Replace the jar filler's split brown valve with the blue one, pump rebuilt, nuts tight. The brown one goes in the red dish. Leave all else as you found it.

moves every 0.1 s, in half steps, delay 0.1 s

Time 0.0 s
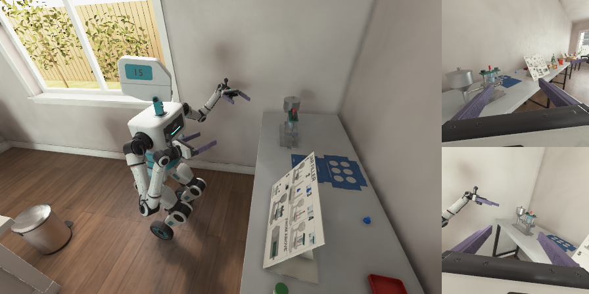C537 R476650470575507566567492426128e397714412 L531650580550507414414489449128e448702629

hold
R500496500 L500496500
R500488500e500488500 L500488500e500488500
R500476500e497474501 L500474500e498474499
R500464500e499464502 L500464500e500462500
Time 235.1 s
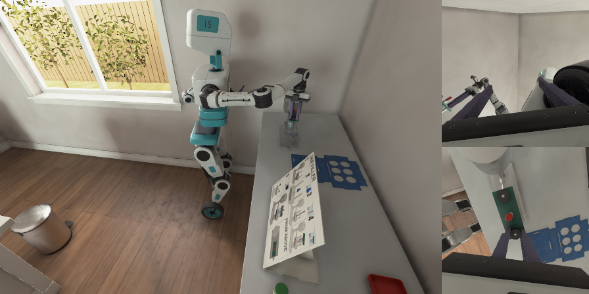C537 R606658522500600500579500439029e547602476 L523624613538423449424442530128e427657629

hold
hold
R500500500500498500500
R500500500500496500500
hold
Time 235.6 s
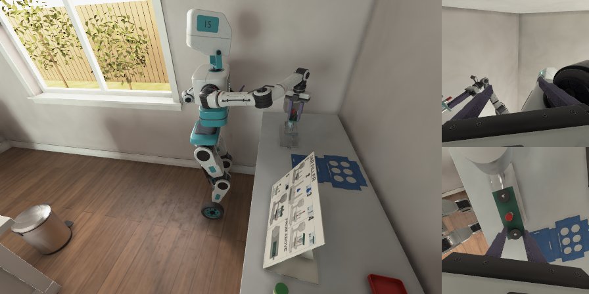C537 R606658522500600500580500439044e547602476 L523624613538423449424442530128e427657629

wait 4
R500500500500500500460
R500500500500500500460
R500500500500500500460
hold
hold
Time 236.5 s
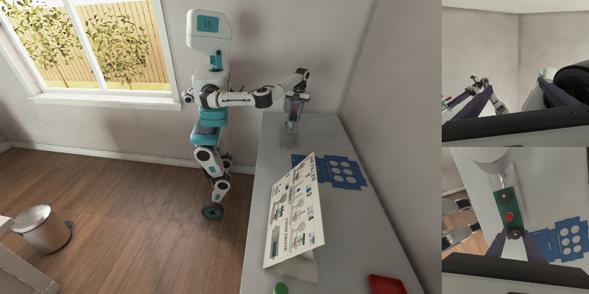C537 R606658522500600500580500440036e547602476 L523624613538423449424442530128e427657629

R500500500500500500471
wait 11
R500500500500504500500
R500500500500512500500
R500500500500520500500
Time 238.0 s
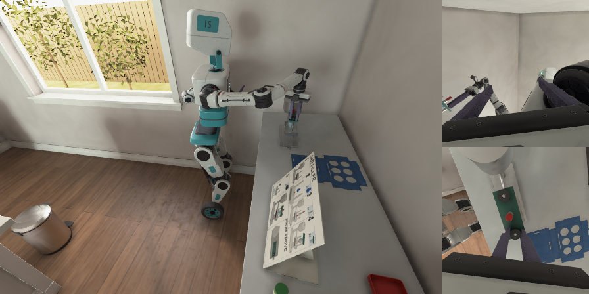C537 R606658522500600500579500439028e547602476 L523624613538423449424442530128e427657629

R500500500500500500500
hold
hold
hold
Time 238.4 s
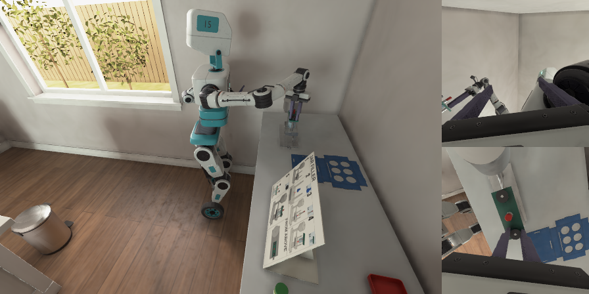C537 R606658522500600500578500437028e547602476 L523624613538423449424442530128e427657629

hold
R500500500500498500516
hold
hold
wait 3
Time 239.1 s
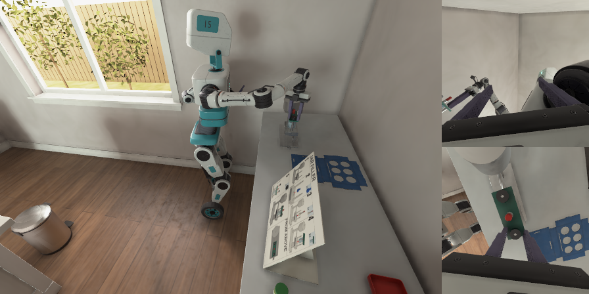C537 R606658522500600500578500437044e547602476 L523624613538423449424442530128e427657629

hold
R500470500
R498438499500500500540
R493418500503504495540
R486418501506508487540
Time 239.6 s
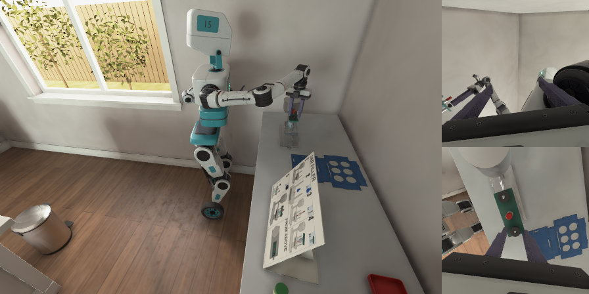C537 R606652522501600500578500437044e547599477 L523624613538423449424442530128e427657629

R476436497510514480540
R470460495514520478537
R467474496517522476500
R467478496517520476500
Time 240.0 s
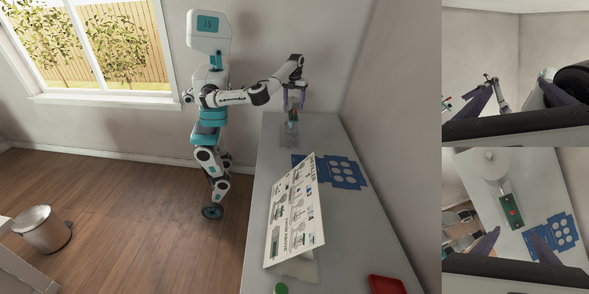C537 R601638522515599507571494429084e539594467 L523624613538423449424442531128e427657629

R467480496519520477500
R466480498521520478500
R464482497521518478500
R467482496521518478500
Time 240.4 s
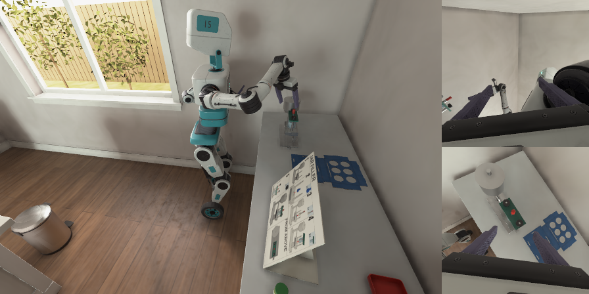C537 R593633521535592516557493418100e527597453 L523624613538423449424442530128e427657629

R472484497520516482500
R475484499517512484500
R482490498512508488500
R489492498509506494500
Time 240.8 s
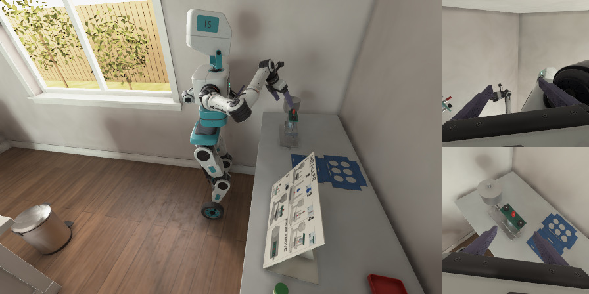C537 R586629520553581524545497411100e513601443 L523624613538423449424442530128e427657629

R493496500507504497500
R496498500504502498500
hold
hold
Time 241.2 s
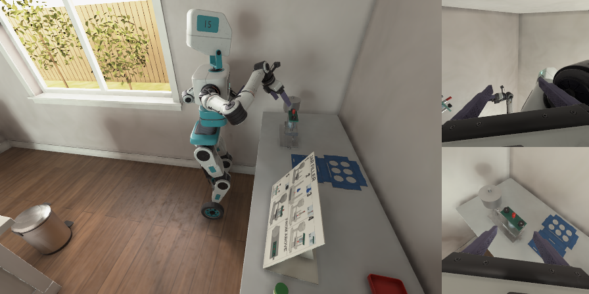C537 R585628520556579526543500410100e511602442 L523624613538423449424442530128e427657629

hold
hold
hold
hold
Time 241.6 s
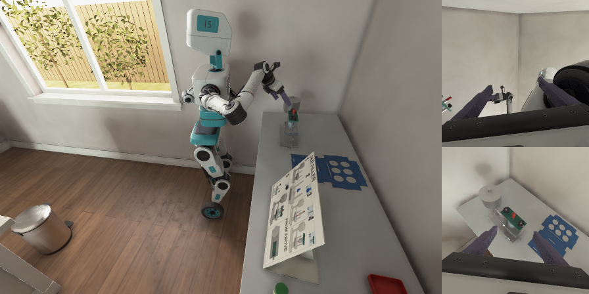C537 R585628520556579526543500410100e511602442 L523624613538423449424442530128e427657629

hold
hold
hold
hold
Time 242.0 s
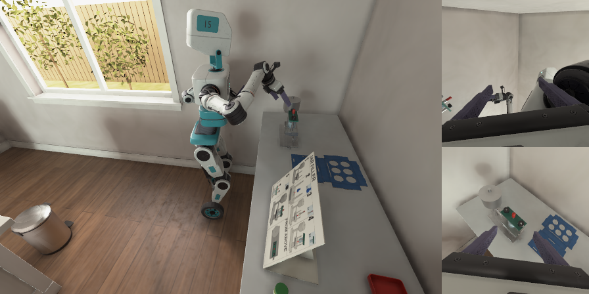C537 R585628520556579526543500410100e511602442 L523624613538423449424442530128e427657629

done
